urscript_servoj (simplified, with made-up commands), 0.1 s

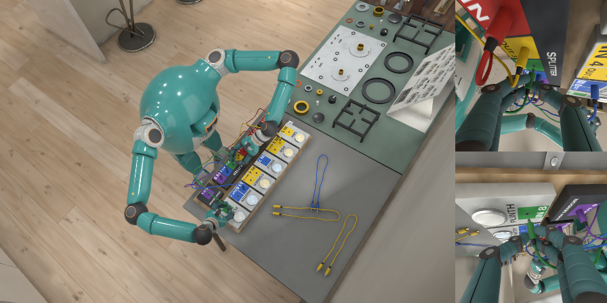R joints 57 72 -31 88 126 -89 -160, 454 -251 75, -22 71 -67, -98 -17 14, 2, tips 0 -10 144, 12 12 147, -12 6 145. L joints 112 53 -101 111 -29 37 25, 344 -53 69, -39 -67 -64, 92 -34 -20, 3, tips 0 9 145, 12 -10 146, -12 -12 146. Torso joints 443. Base. Camera 916 -516 1475, -39 30 -87, 77 62 -13
right: servoj([0.9904, 1.2642, -0.5420, 1.5436, 2.1991, -1.5522, -2.7967])
right: rq_move(251)
right: set_thumb([0.000, -0.010, 0.144])
right: set_index([0.012, 0.012, 0.147])
right: set_middle([-0.012, 0.006, 0.145])
left: servoj([1.9568, 0.9224, -1.7630, 1.9317, -0.5032, 0.6543, 0.4425])
left: rq_move(249)
left: set_thumb([0.000, 0.009, 0.145])
left: set_index([0.012, -0.010, 0.146])
left: set_middle([-0.012, -0.012, 0.146])
set_torso([0.443])
set_base([0.000, 0.000, 0.0000])

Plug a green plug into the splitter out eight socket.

right: servoj([1.0434, 1.2374, -0.5834, 1.5118, 2.1555, -1.6042, -2.7783])
right: rq_move(255)
right: set_thumb([0.000, -0.001, 0.141])
right: set_index([0.012, 0.004, 0.143])
right: set_middle([-0.012, 0.000, 0.143])
left: servoj([1.9462, 0.9127, -1.7661, 1.9250, -0.5098, 0.6478, 0.4372])
left: rq_move(255)
left: set_thumb([0.000, -0.006, 0.137])
left: set_index([0.012, 0.003, 0.141])
left: set_middle([-0.012, 0.000, 0.142])
